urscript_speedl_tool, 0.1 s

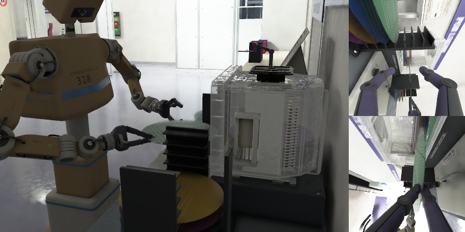R -101 422 1220, 85 -5 53, 5 100 2, 0, tips 0 24 143, 0 35 158. L 19 465 1586, 68 0 -73, 0 -100 0, 54, tips 0 36 146, 0 -35 147. Base. Camera 1455, -1 29 96, 100 2 0

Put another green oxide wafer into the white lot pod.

speedl(in_tool([-0.005, -0.003, 0.029, 0.02, 0.05, -0.05]), a=5) # right
rq_move(255) # right
set_thumb([0.000, 0.000, 0.000]) # right
set_index([0.000, 0.000, 0.000]) # right
speedl(in_tool([0.184, -0.030, -0.142, 0.03, 0.32, -0.07]), a=5) # left
rq_move(145) # left
set_thumb([0.000, 0.000, 0.000]) # left
set_index([0.000, 0.000, 0.000]) # left
set_base([0.000, 0.000, 0.00])
